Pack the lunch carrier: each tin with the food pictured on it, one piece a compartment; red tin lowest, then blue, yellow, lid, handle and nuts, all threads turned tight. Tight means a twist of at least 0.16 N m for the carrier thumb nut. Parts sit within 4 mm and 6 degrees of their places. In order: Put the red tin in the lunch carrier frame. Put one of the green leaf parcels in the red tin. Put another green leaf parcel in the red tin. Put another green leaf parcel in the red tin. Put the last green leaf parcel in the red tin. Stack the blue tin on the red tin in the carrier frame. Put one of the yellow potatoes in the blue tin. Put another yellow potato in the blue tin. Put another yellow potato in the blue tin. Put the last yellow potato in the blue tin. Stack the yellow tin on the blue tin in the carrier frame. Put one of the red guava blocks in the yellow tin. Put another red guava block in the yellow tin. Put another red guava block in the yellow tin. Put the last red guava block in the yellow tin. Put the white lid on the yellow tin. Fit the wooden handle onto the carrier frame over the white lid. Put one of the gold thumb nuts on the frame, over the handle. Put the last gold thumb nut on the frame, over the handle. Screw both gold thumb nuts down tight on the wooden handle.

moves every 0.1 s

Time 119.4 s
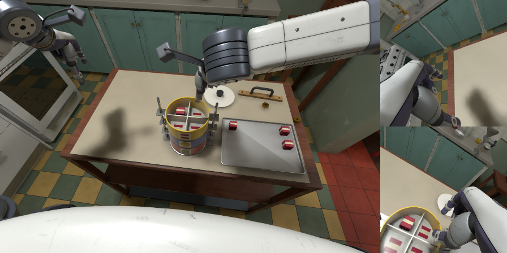C556 R507583339486599506512495599020t515522625i515572626m507544574r490540566l478539560e592518302 L416578357500600500529500404059t515504624i515403626m506456574r490460566l478461560e367561280 E507556

R553490492499500493500i500501500e541493471
R554496492499500493500e540498470
R554502492499500493500t500499500e539502469
R554506492498500493500e537506468
R552513492498500493500
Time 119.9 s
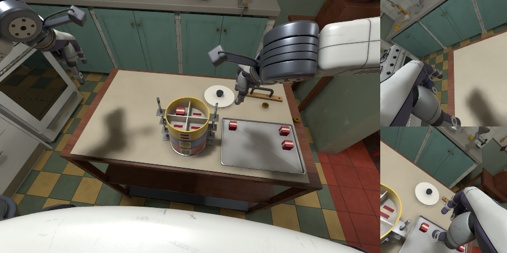C556 R535582335497600505512496599022t515521625i515573626m507544574r490540566l478539560e613517287 L416578357500600500529500404059t515504624i515403626m506456574r490460566l478461560e367561280 E507556

R549520493499500492500
R546528493499500492500t500499500i500501500
R542533494499501493500
R540537494499501493500e519520481
R539537494500500493500e516518481
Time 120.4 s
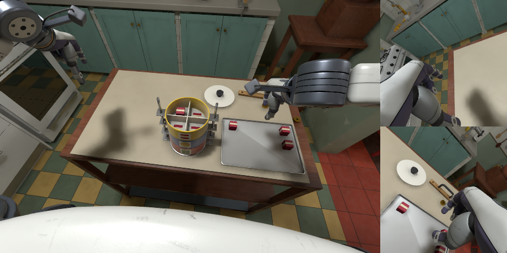C556 R558596332510599503512496599023t515520625i515573626m507544574r490540566l478539560e626527275 L416578357500600500529500404059t515504624i515403626m506456574r490460566l478461560e367561280 E507556

R539537494499500493500t500499500i500501500
R540537493499500493500e518527477
R540537494499500493500e517529476
R540537494500500493500e514532475
R540537494500501493500e512530475
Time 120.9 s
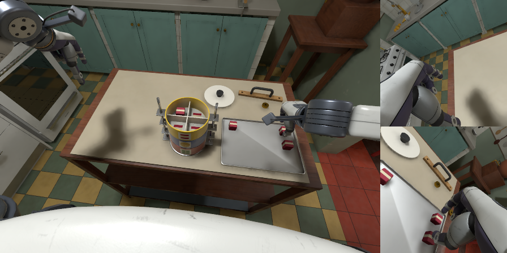C556 R579615329522598502511496599024t514520625i515574626m507544574r490540566l478539560e634540263 L416578357500600500529500404059t515504624i515403626m506456574r490460566l478461560e367561280 E507556

R539536494499501493500 Le500498500
R532533495499500495500e507519482
R520527497500500497500e504515490
R509519498500500498500e501512496 Le500499500
R503508500e500504500
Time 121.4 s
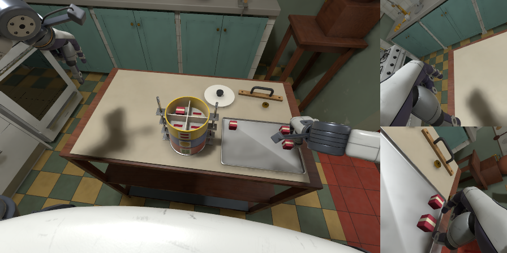C556 R593629327529596501511496599024t514520625i515574626m507544574r490540566l478539560e637549256 L416577357500600500529500404059t515504624i515403626m506456574r490460566l478461560e367561280 E507556

hold
hold
hold
R499507500
R499515501
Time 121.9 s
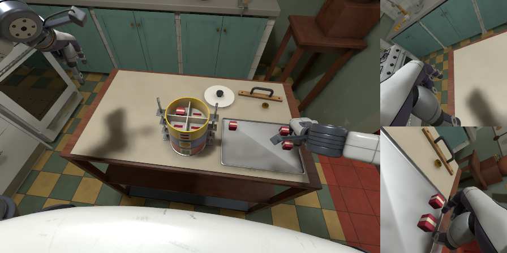C556 R593631327530595501511496599024t514520625i515574626m507544574r490540566l478539560e637550256 L416578357500600500529500404059t515504624i515403626m506456574r490460566l478461560e367561280 E507556

R500519500500501500500
R500517500
R500510500
hold
R500500500
Rt500506500i500494500
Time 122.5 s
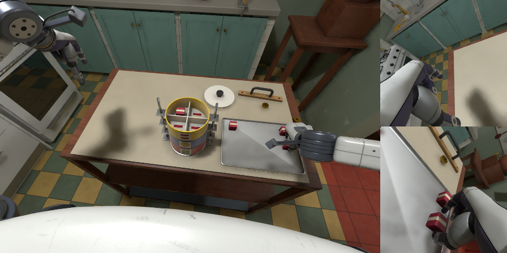C556 R593638327530595501512496599024t514520625i515574626m507544574r490540566l478539560e636553259 L416578357500600500529500404059t515504624i515403626m506456574r490460566l478461560e367561280 E507556

hold
Ri500494500
Rt500505500i500494500
Rt500505500i500494500
Rt500502499i500497499
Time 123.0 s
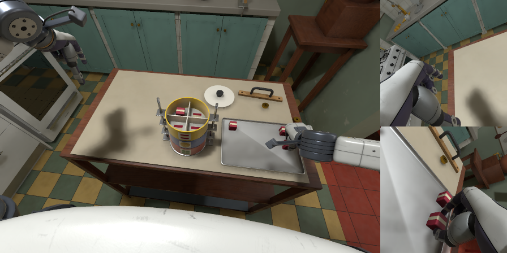C556 R593638327530595501512496599015t515526625i515568626m507544574r490540566l478539560e636553259 L416578357500600500529500404059t515504624i515403626m506456574r490460566l478461560e367561280 E507556

Rt501506498i501493498m500500498r500500499l500501498
Rt501509497i501491497m500500497r500500497l501500497
Rl501501497
R500497500i501491498m500500497r500500497l501501497
R500494500t501509498m500500497r500500497
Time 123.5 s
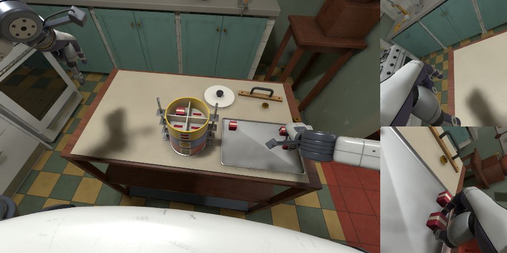C556 R593637327530596500512496599014t515526624i515566625m507544571r490540563l479540556e636553259 L416578357500600500529500404059t515504624i515403626m506456574r490460566l478461560e367561280 E507556

R500486500m500500497l500500498
R500480500m500500497r500500497l500500498
R500478500
R500481500m500500497r500501497l500501498
R500489500
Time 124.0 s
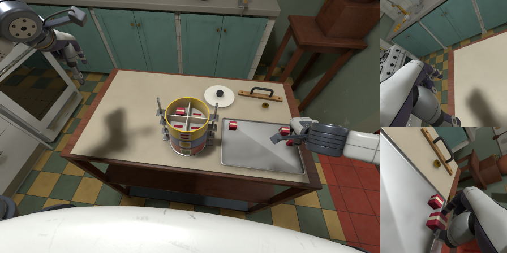C556 R593629327530596501512496599014t515526624i515567625m507544567r490540559l479540553e637550255 L416578357500600500529500404059t515504624i515403626m506456574r490460566l478461560e367561280 E507556

R500495500m500500497r500501498l500501498
hold
hold
Rm500501498r499501499l500501499
R496496500
R490489499e499494507
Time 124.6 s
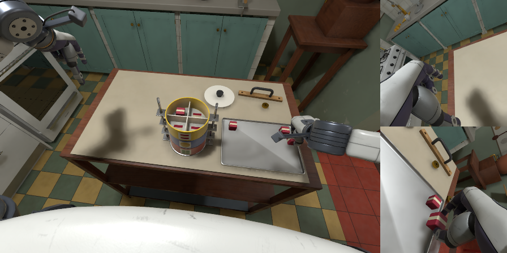C556 R593627327530595500512496599015t515526624i515567625m507545563r490542556l478542551e637550255 L416578357500600500529500404059t515504624i515403626m506456574r490460566l478461560e367561280 E507556

R477482497e496493514
R463478495e491492527
R452476493e485493539
R449475493e480489546
R449476493e476490548
